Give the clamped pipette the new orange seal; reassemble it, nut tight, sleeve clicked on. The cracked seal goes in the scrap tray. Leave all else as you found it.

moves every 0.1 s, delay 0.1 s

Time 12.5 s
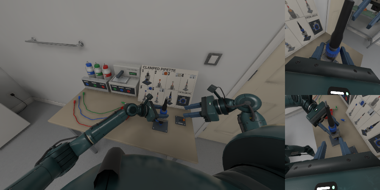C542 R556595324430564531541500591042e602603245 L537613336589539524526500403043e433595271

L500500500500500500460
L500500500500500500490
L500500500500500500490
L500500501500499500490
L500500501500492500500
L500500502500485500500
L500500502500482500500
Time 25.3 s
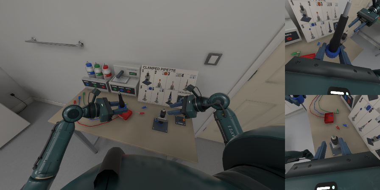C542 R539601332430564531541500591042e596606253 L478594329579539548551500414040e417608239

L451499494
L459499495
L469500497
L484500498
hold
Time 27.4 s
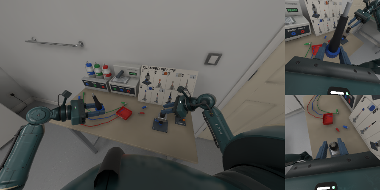C542 R532606336431565532541500591024e592608257 L453594326579539547551501414040e405604232

hold
hold
hold
R500500500500500500494
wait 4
R500491500
R500483500
R502479499
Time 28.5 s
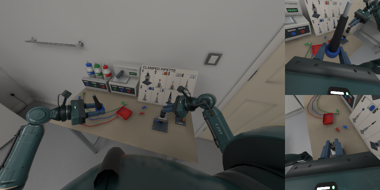C542 R532605336431565532541500591015e593608258 L453594326579539547551501414040e405604232

R506482495
R516494487e505499487
R525510479
R525528477
R522542478
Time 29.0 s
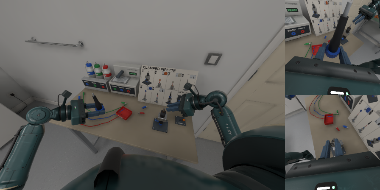C542 R539601330431565532541499591015e596607249 L453594326579539547551500414040e405604232

R520548479e493500451
R520549480e491498456
R520548480e491496462
R520548480e492495468
R517545482e492496475
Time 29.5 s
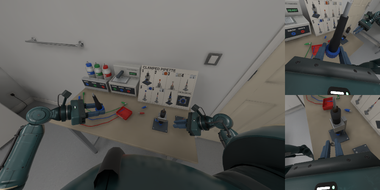C542 R550626320430564532541500591015e592605226 L453594326579539547551501414040e405604232

R514541485e493497483
R508534491e494499491
R503525496e495501498
R500513499e497502501
R500504500
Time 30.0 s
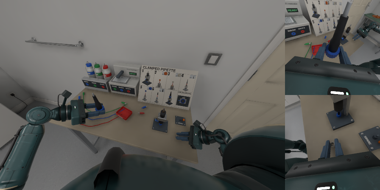C542 R555644315430564532541500591015e589605221 L453594326579539547551501414040e405604232

hold
R500500500
hold
R500501500
R500502500
R500503500
hold
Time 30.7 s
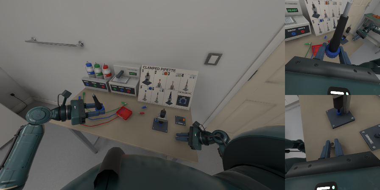C542 R555645315430564532542500591015e589605221 L453594326579539547551501414040e405604232

R500502500
R500503500
R500503500
R500503500
R500503500
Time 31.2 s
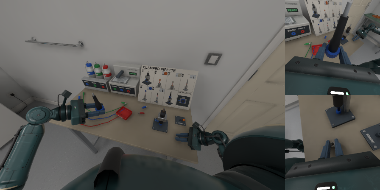C542 R555646315430564532542500591015e589605222 L453594326579539547551501414040e405604232

R500500500
hold
hold
hold
hold
hold
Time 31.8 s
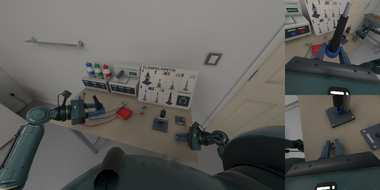C542 R555646315430564532542500591015e589605222 L453594326579539547551500414040e405604232

R500500500500500500513
hold
hold
hold
R501496500
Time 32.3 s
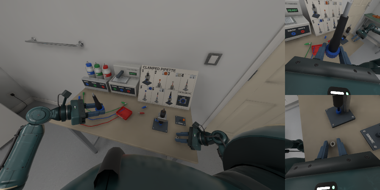C542 R555646315430564532542500591028e589605222 L453594326579539547551501414040e405604232

R503487499
R503476500499500500508
R498467506
R491461514
R485457520e508505526
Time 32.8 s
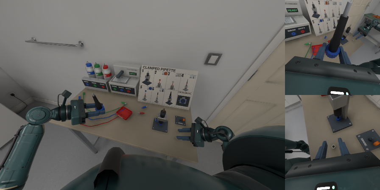C542 R554632317431565532542500591036e593604224 L453594326579539547551501414040e405604232

R482456523e507506533
R480455525e507505540
R480455525501499500500e507503544
R481457524
R480464521
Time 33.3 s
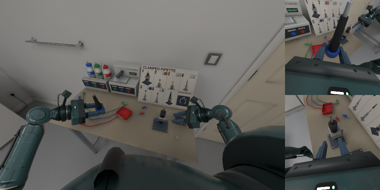C542 R545611328431565531541500591036e596606240 L453594326579539548551501414040e405604232

R479480516500500501500
R479495512
R482505509
R486509506
R488510505
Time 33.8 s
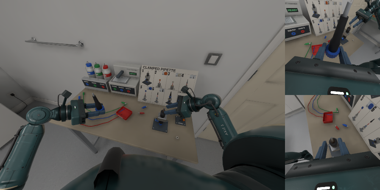C542 R535606335430565531541500591036e595607255 L453594326579539547551500414040e405604232

R491508504
R495505502
hold
R500500500
R500500500500500500474
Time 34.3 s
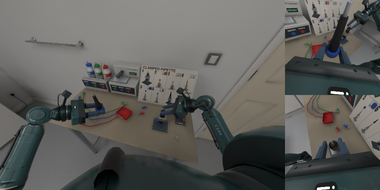C542 R532608336430564531541500591036e593608256 L453594326579539547551501414040e405604232

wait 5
R500500500500500500494
hold
hold
hold
hold
R501491500
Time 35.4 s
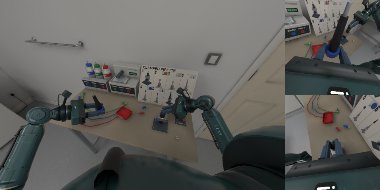C542 R532608336430564531541500591015e593608256 L453594326579539547551501414040e405604232

R500482500
R500478500e501498513
R499480501e499498515
R490483504
R478488508
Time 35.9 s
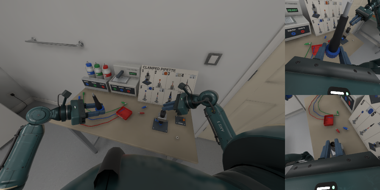C542 R532600336430565531541500591015e593607261 L453594326579539547551500414040e405604232

R465499513499500498500
R455510517498500496500
R451519516498500495500e468503527
R451523513498500495500e465505521
R452527511498500495500e465505515
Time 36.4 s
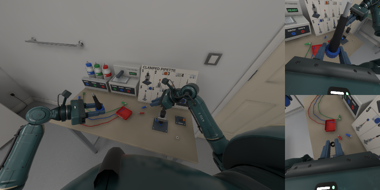C542 R513602343434569529541500591015e583607275 L453594326579539548551501414040e405604232

R453530511499500496500
R454532511499500497500
R456533511499500497500
R457534513499500497500
R458535515
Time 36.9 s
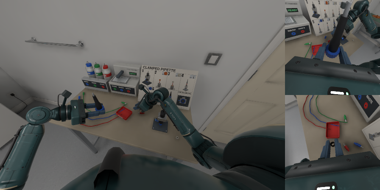C542 R489617349439574527540500591015e566609282 L453594326579539548551501414040e405604232

R459535517500500499500e465497508
R462533517500500499500e465494509
R468527514500500499500e470492509
R476521512500500499500e477492508
R487512506
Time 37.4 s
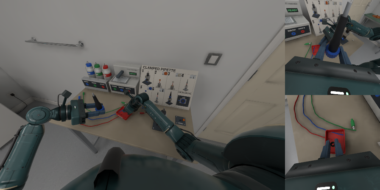C542 R468634357441577526540500592015e549606287 L453594326579539548551501414040e405604232

R496505502
R500501500
hold
hold
R501502500
R502504501
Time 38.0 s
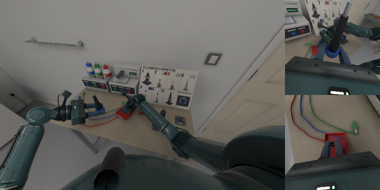C542 R465637359441577526540500592015e546605288 L453594326579539547551500414040e405604232

R503505502
R503505502
R503505502
R502505501
R501505500
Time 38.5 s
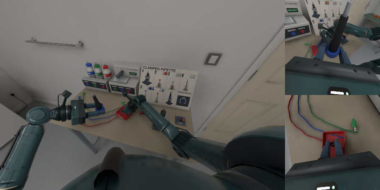C542 R466640360441577526540500592015e547605288 L453594326579539547551501414040e405604232

R500506500
R500506500
R499505500
R500505499
R500505499
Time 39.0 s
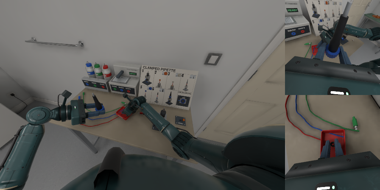C542 R466642360441577526540500592015e546605288 L453594326579539547551501414040e405604232

R500506500
R500504501
R500502500
R500502500
R500503500
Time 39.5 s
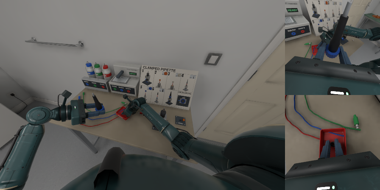C542 R466645360441577526540500592015e546605287 L453594326579539547551501414040e405604232

R500502500
R500503500
hold
R500500500
hold
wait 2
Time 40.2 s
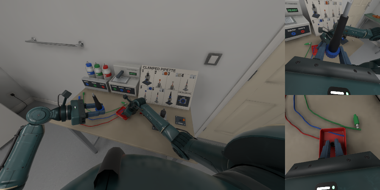C542 R466645360441577526540500592015e546605287 L453594326579539547551501414040e405604232

hold
hold
R500500500500500500510
R500500500500500500508
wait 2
R501497500
R501487500
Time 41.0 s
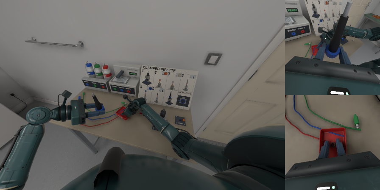C542 R466645360441577526540500592023e547605287 L453594326579539547551501414040e405604232

R506475499499500498507
R518467497498497493500
R531465495498495489500
R542466496497494487500
R548469499496493486500e521488518
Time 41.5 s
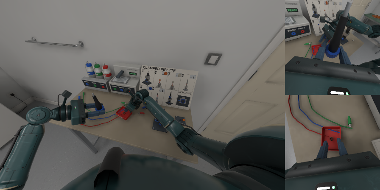C542 R478629358451585521535497594030e554603293 L453594326579539547551501414040e405604232

R553474502496493485500e522487518
R556480504497493485500e527484518
R557485505497493486500e536479519
R558490506497493487500e539477517
R559495506496494487500e540477513
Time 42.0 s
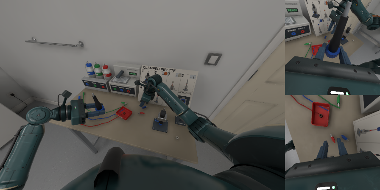C542 R507619360472595512522495597030e570594302 L453594326579539547551501414040e405604232

R559498504496494487500
R559502502497494488500
R558506499497495489500e536485497
R558510495497495488500e538484494
R557513492498495488500e535487489
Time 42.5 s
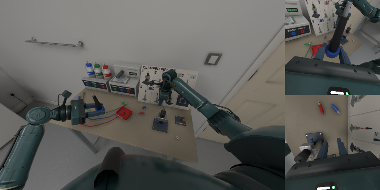C542 R535620361490599505513496599030e585586303 L453594326579539547551500414040e405604232

R555517487498495489500e532493483
R554520482497495490500
R552520477497495490500
R548520473498495490500
R541520473498496491500
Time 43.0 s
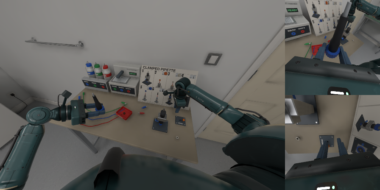C542 R563629352509600501503499600030e603581294 L453594326579539547551500414040e405604232

R533521477498497493500
R518523487499498496500
R506522496
R500513500
R500504500
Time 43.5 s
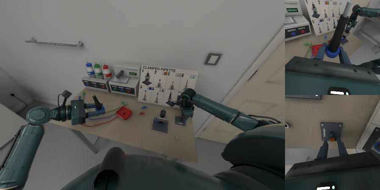C542 R574641345518598500499500600030e611580286 L453594326579539547551500414040e405604232

hold
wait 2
R500501500500500500495
R500503500500499500500
R499505499500498500500
R499506499
